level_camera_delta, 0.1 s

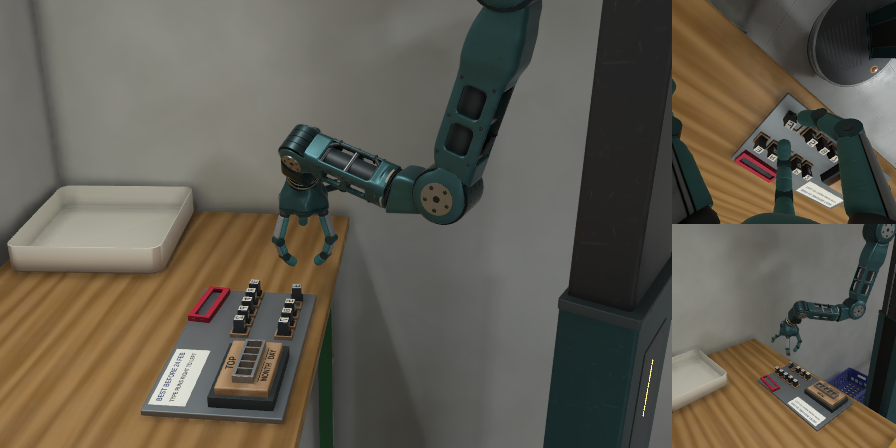R -63 682 1393, 0 100 0, 6 0 -100, 97, tips 0 -115 131, 24 14 153, -24 14 153. Base. Camera 780, 0 41 91, 100 1 0

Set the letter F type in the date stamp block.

R493519486500498500501t500499499i500500500m500500500 B500500500
